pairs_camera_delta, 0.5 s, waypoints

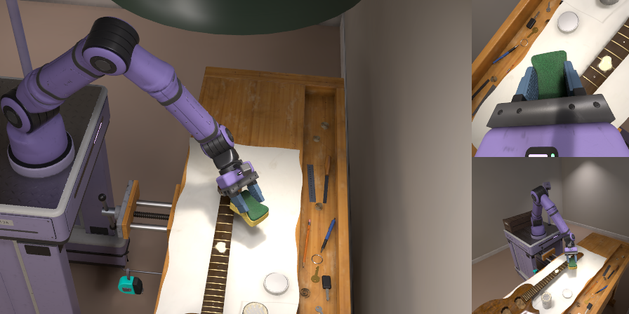R 40 124 1796, 48 88 6, -75 44 -49, 45. Camera 1484, 3 -71 -71

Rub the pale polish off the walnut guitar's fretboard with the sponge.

position x=-33 y=+35 z=-31 rotation rx=+1.0 ry=-14.2 rz=-14.6 grip=-1
